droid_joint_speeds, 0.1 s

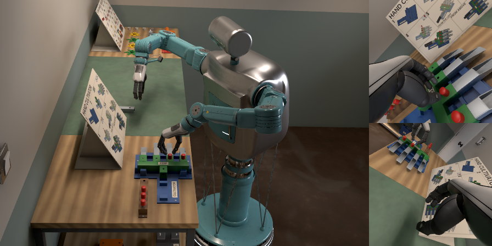R joints 110 91 -84 131 102 -64 -4, 405 -301 145, 0 0 -100, 71 70 0, 47, tips 15 15 125, 24 78 126, 6 78 126. L joints 124 45 -115 125 63 -48 62, 499 110 93, 4 -4 -100, -85 52 -5, 18, tips 15 -30 124, 24 -64 126, 6 -63 125. Torso joints 219. Base. Camera 1357 1408 1137, -50 -70 -50, -83 56 5

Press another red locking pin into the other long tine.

[0.01, 0.02, 0.01, 0.01, 0.01, -0.01, 0.00, 0.51, 0.000, 0.000, 0.000, 0.000, 0.000, 0.000, 0.000, 0.000, 0.000, -0.05, 0.06, -0.04, -0.81, 0.82, 0.26, -1.17, 0.62, 0.000, 0.000, 0.000, 0.000, 0.000, 0.000, 0.000, 0.000, 0.000, 0.000, 0.000, 0.000, 0.00]
